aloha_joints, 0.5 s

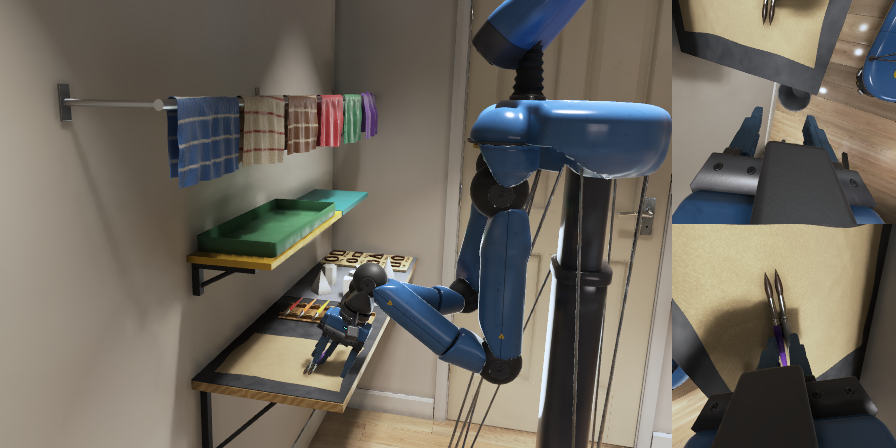R joints -38 6 100 -19 -83 -52, 499 26 784, 50 -1 -87, 87 -2 50, 18. L joints 3 -10 136 1 -104 -93, 417 230 863, 37 0 -93, -93 0 -37, 59. Torso joints 613. Base. Camera 106 1441 1468, 24 -95 -22, -97 -25 2
[0.053, -0.170, 2.371, 0.018, -1.818, -1.616, 0.63, -0.670, 0.113, 1.754, -0.327, -1.454, -0.909, 0.19, 0.613, 0.000, 0.000, 0.000]

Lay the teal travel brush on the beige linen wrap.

[0.053, -0.170, 2.371, 0.018, -1.818, -1.616, 0.63, -0.680, 0.104, 1.790, -0.330, -1.483, -0.909, 0.19, 0.613, 0.000, 0.000, 0.000]
